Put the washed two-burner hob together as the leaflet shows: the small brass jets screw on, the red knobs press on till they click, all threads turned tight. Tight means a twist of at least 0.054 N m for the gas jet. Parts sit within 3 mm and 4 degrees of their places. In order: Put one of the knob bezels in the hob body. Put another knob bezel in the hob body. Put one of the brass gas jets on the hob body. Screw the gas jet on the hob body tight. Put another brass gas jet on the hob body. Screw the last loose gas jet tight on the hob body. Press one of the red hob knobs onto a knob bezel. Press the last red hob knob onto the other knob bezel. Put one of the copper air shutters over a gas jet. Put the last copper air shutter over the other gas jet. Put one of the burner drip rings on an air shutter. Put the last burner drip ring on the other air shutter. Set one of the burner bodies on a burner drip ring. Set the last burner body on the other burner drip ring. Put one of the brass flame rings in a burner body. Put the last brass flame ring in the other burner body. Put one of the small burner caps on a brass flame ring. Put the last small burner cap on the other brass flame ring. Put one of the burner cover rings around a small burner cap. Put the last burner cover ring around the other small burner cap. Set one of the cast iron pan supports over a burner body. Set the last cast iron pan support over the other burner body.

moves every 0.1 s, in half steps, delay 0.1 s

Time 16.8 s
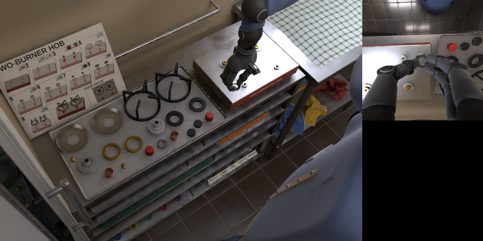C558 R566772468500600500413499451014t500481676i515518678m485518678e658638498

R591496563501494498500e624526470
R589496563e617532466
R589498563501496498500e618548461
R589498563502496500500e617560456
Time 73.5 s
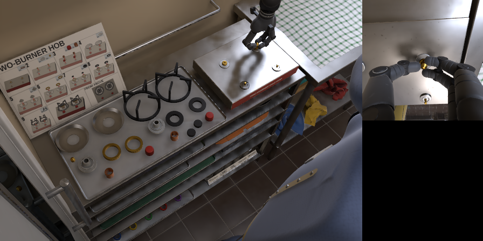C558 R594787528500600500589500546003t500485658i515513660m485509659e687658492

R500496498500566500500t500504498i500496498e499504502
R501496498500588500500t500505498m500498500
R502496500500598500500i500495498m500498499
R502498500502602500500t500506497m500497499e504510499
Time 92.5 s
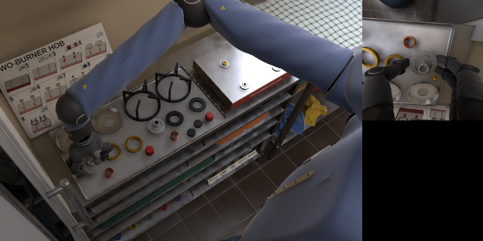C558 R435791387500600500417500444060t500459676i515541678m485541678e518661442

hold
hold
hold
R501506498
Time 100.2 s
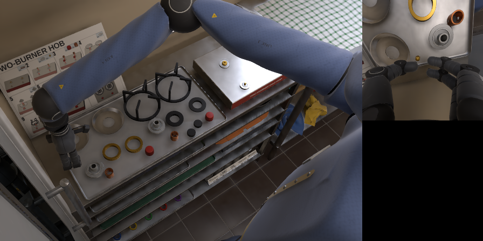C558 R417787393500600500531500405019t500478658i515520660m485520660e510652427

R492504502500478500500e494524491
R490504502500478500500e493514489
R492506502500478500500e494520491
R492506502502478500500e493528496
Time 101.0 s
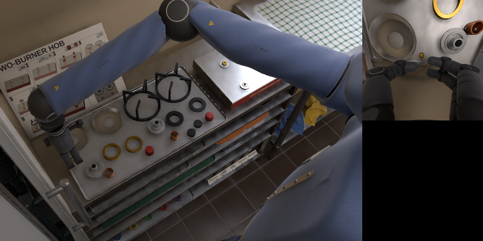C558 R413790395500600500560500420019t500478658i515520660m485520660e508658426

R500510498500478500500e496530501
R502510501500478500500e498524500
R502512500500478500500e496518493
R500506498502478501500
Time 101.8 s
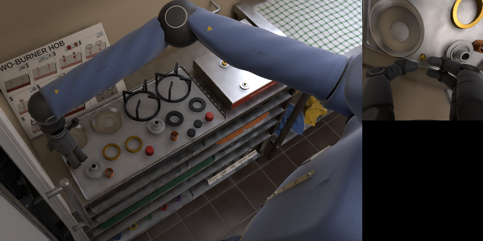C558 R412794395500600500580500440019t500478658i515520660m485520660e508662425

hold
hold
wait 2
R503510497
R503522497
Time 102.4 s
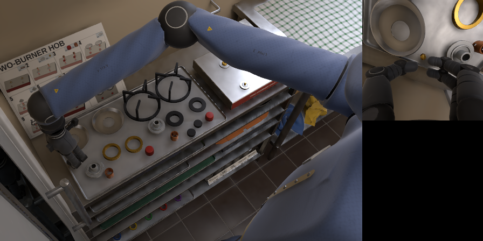C558 R412795395500600500581500442019t500478658i515520660m485520660e508664425

R503530497
R501526498
R501520496
R501516498
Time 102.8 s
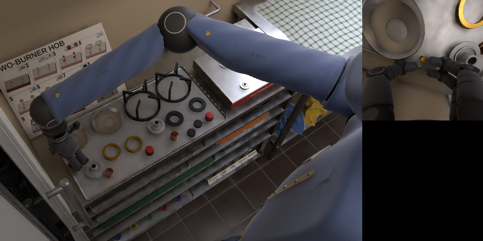C558 R413800394500600500581500442019t500478658i515520660m485520660e508668424

R501512498
R502506500
hold
Rt500500501
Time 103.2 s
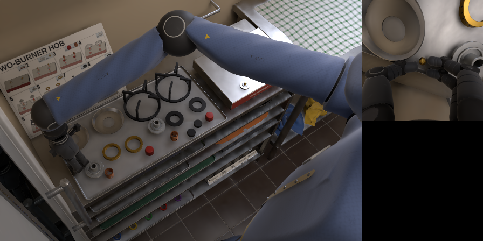C558 R412803394500600500581500441019t500479658i515520660m485520660e507670424

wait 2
Rt500505500i500495500m500495500
hold
Ri500495500
Rt500504500i500495500m500495500
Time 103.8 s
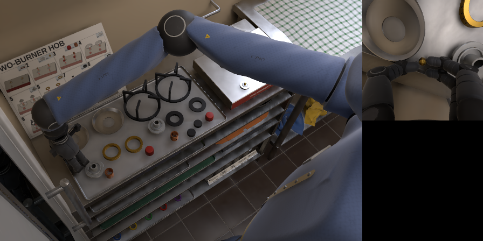C558 R412803394499600500581501441013t500482658i515517660m485517660e507670424

Ri500495500m500495500
Rt500498500i500499500
Ri500500499m500495500
Rm500495500
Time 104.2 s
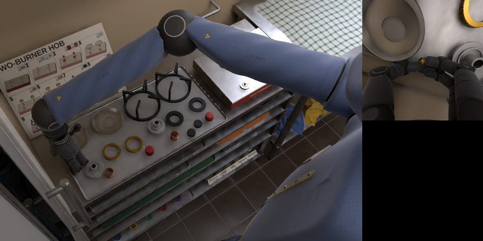C558 R413803394499600500581501442008t500483659i515514661m485512660e507670424

Rm500495500
Rt500502500i500499500m500500499
Rt500504499i500497499m500499498
Rt500505499i500496499m500498498
R500496498
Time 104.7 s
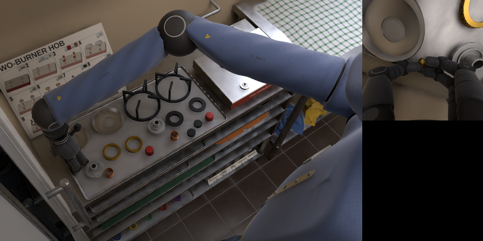C558 R413803394500600500581500442007t500483658i515514660m485511660e507670424

R500492498
R499484496i500495498
R501474496
R501468496
R501468498
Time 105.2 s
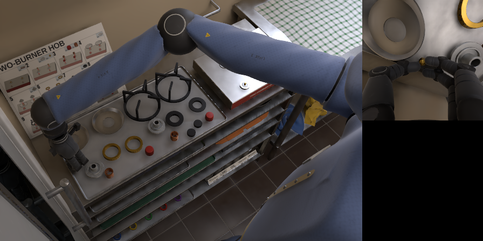C558 R413801394500600500581500442005t500484659i515514661m485509659e508668424

R502476500t500502498i500496498
Rt500502499m500500501
hold
R501498498
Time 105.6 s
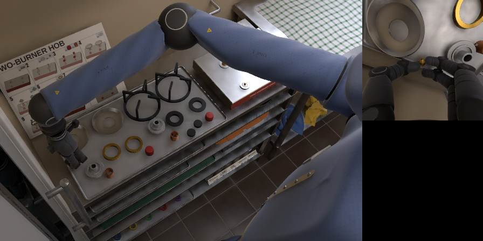C558 R412796394499600500581501442005t500483659i515514661m485508659e508665425

hold
R504492499500498500500
R507482502500494500500
R519472512500486500500
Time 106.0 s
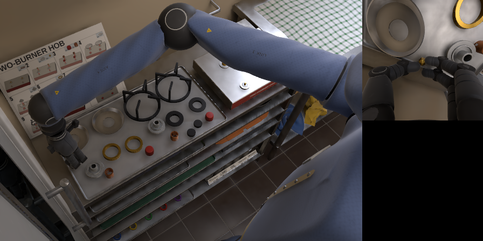C558 R412796394500600500581500442005t500483659i515514661m485509660e508665425

R539462526500478500500
R560458543500472498500
R578458558500470498500e549446575
R590464565498470499500e559446583
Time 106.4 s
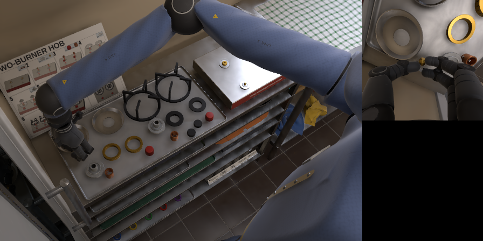C558 R418791398499600501588501452005t500483659i515514661m485508660e513657434

R592468566498470500500t500503498m500500499e565448583
R592472566500470498500i500495498m500499499
R594474566500470498500t500504498
R594480566500470498500
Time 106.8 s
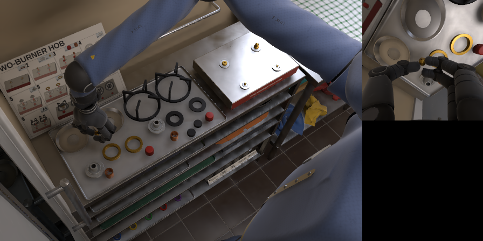C558 R438783413499600500597501475005t500483659i515514661m485508659e527645452

R592480566500470498500
R592480566500470498500i500494497m500499500e574462558
R592482566500470498500e575462554
R592482564500470498500e576468552
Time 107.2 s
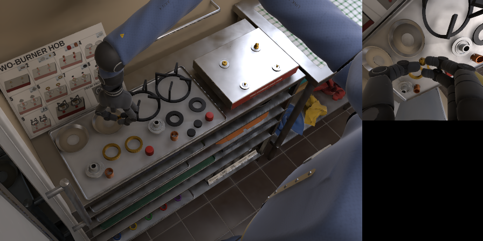C558 R455780426499600500600501494005t500484659i515514661m485508659e543636466

R594484566500470498500e580470551
R592484566500470498500e581470546
R594486568500470498500e591492554
R592486566500470498500e601510560
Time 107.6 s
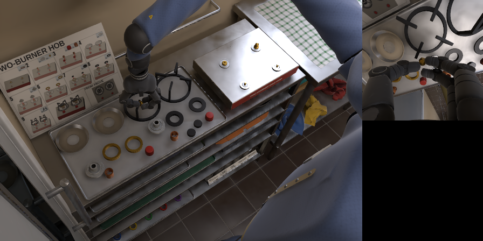C558 R477776442499600500598501519004t500484659i515514661m485507659e561628477

R594490566500470498500e609524562
R594490566502470500500e608526554
R594490566502470500500e608516546
R592490564500472498500e611524543
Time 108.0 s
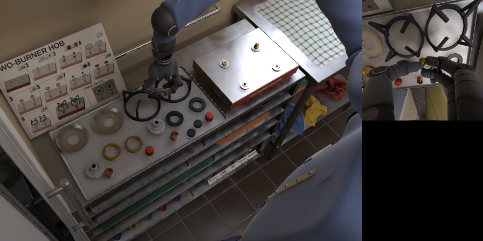C558 R494775455499600499593501537004t500484659i515514661m485507659e584631490

R592492564500472498500e609520536
R592494566501470498500e612516531
R592492566502470500500e613526526
R592494566501470498500e612530522
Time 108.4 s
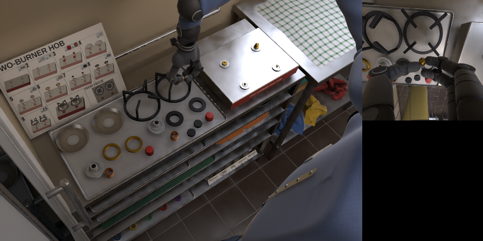C558 R516773471499600500581501559004t500484659i515514661m485507659e608633497

R594496566500470498500e617530517
R592496566500470500500e616536511
R592500566502470500500
R592504566501470498500
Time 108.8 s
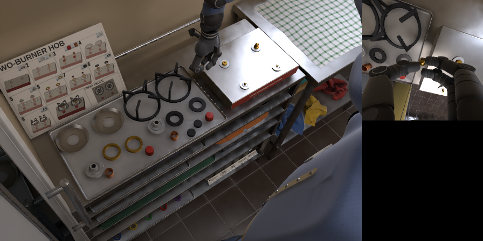C558 R536773486499600499566501575004t500484659i515514661m485507659e633640501

R592506564501470498500
R579510557502470500500
R564518542502470500500
R539522526502476500500e534526498
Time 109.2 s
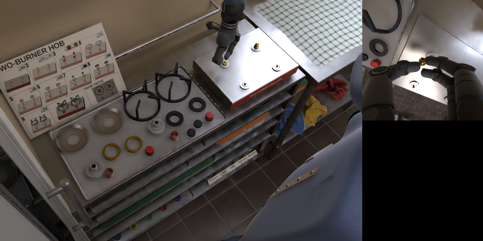C558 R553774498500600499550501586004t500484659i515514661m485507659e653642500

R517522510501484498500e517532502
R504516501501490498500e503530503
Rt500503498i500495497m500501500e500514502
R499498496t500502499i500495498
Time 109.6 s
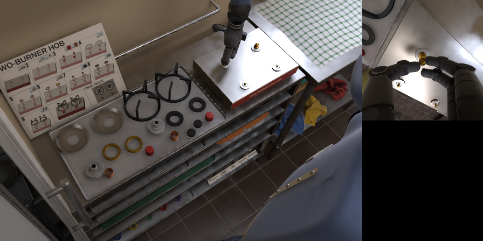C558 R560779504500600500535500594004t500484659i515514661m485507659e658648500

hold
hold
hold
hold
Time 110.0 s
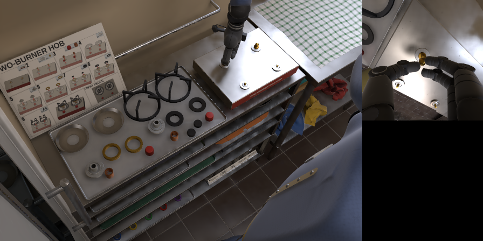C558 R560780504500600500535500594005t500483659i515514661m485508659e658648500

R497496497
hold
hold
R499496496
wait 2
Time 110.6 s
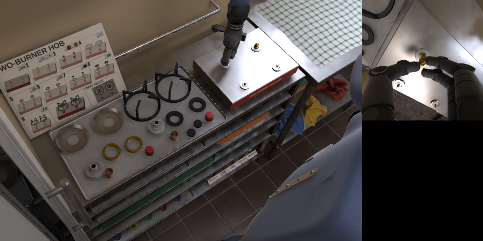C558 R560780503500600500535500594005t500483659i515514661m485508659e657648500

R500502498
R500508498
R500512498
R500512498
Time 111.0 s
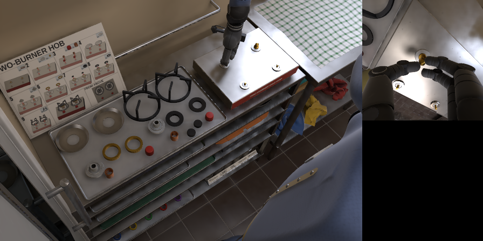C558 R560781504500600500535500594005t500483659i515514661m485508659e657648500

R501510496
R501508496500500502500
R501506498
R501504498
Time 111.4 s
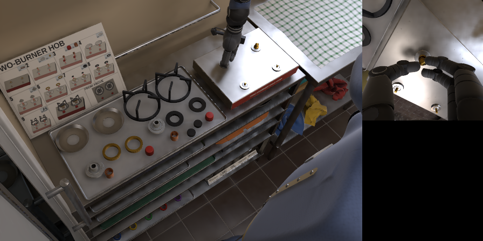C558 R560784504500600500535500594005t500483659i515514661m485508659e657650500

hold
R499498496
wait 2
R499498496500512500500t500503499i500494497
R499498496500528500500t500504498m500499500
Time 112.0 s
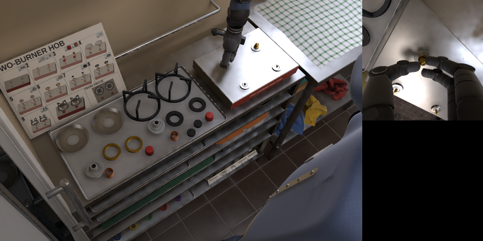C558 R560784504500600500535500594005t500483659i515514661m485508659e657650500

R499498494500546500500e498506500
R499498494500558500500t500505497i500493496m500498499
R496498493500562500500
R496498493500564500500
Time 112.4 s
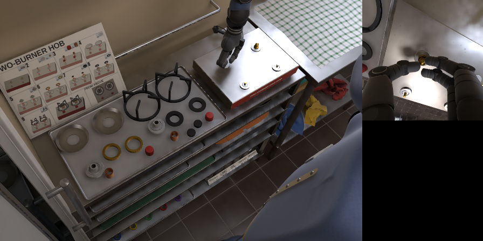C558 R560784503500600500556500583004t500484659i515514661m485507659e657651500

R497498495500564500500
R497498495500564500500e496508501
R497498495500564500500
R495498495500564500500
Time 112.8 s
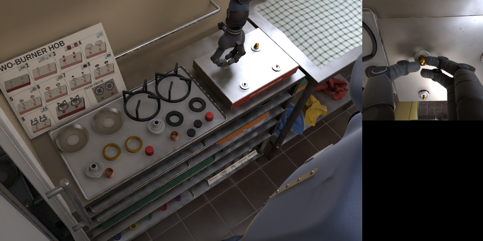C558 R559784502500600500590500543004t500484659i515514661m485506658e657653501

R495498495500564500500
R495498495500564500500
R495496497500562500500e496510501
R495496497500564500500
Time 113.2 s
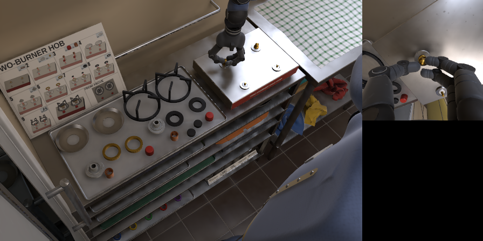C558 R558785502500600500600500504004t500484659i515514661m485506658e657655501

R495498497500564500500
R495496497500564500500e502508501
R496496499500564500500
R496498499500564500500
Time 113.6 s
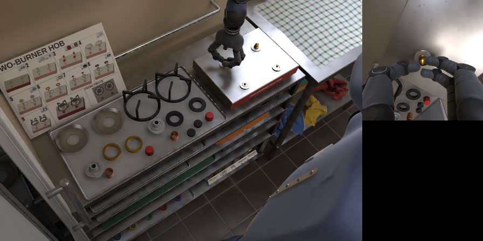C558 R557784502500600500588500453004t500484659i515514661m485506658e657657501

R496496499500564500500
R496496499500562500500e498506500
R496496499500562500500
R498496499500564500500
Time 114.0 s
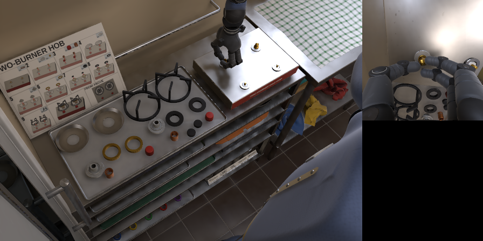C558 R556785503500600500562500422004t500484659i515514661m485506658e656658501

R498496500500564502500
R498496500500564500500e500508500
R498496500500564500500
R498498500500564500500
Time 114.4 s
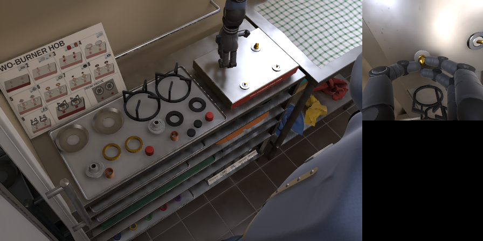C558 R556785503499600500521500402004t500484659i515514661m485506658e657660501

R498498500500562500500
R500496500500564500500
R500496500500564500500
R500496500500564500500
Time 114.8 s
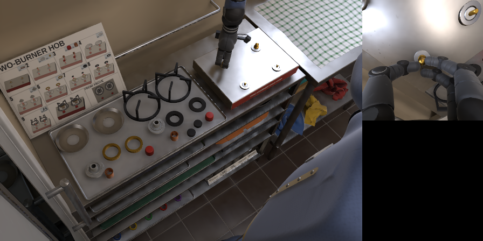C558 R556785504500600500469500405004t500483659i515514661m485506658e657662501

R500496500500564500500
R500496500500564500500
R502496500500562500500
R502496500500564500500
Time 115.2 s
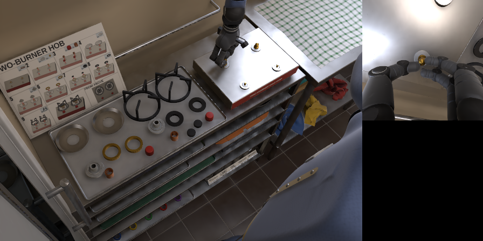C558 R556785505500600500429500429004t500483659i515514661m485506658e659665501

R502496500500564500500e500494502
R502496500500564500500
R501496498500562500500
R503496497500564500500
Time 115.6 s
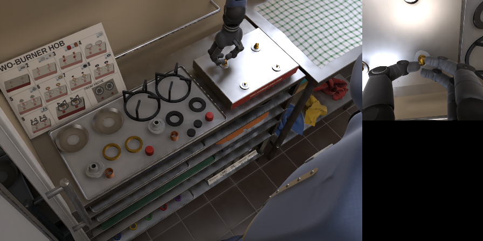C558 R557785506500600500405500468004t500483659i515513661m485506658e659665501

R503496497500564500500
R503496497500564500500e506504499
R503496497500564500500
R503496495500564500500
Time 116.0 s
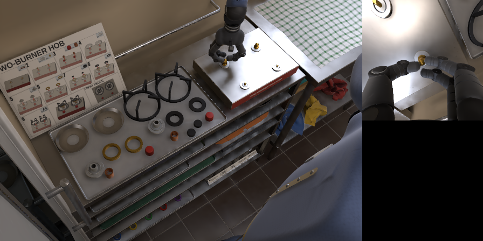C558 R558785506500600500401500514004t500483659i515513661m485506658e660666501

R503496495500564500500
R503496495500564500500
R503496495500562500500e506506499
R502496493500564500500
